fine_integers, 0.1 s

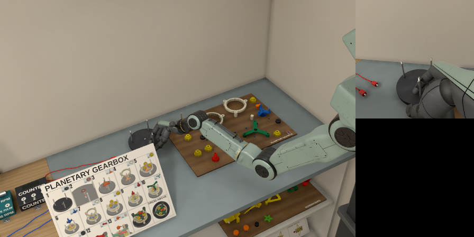R 687 495 43, -10 64 -77, 99 16 0, 13, tips 19 38 149, 20 89 152, 8 52 89, -13 49 79. Base. Camera -621 694 1271, 75 -18 -64, -30 -95 -8
68661,49467,4259,-16510,-19360,-6013,1295,1912,3848,14891,1970,8859,15209,814,5247,8946,-1303,4853,7937,0,0,0

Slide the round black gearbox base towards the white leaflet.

65482,48836,4036,-16512,-19368,-6020,0,1910,3877,14894,2270,6159,14609,811,5250,8961,-1301,4853,7948,2,0,0
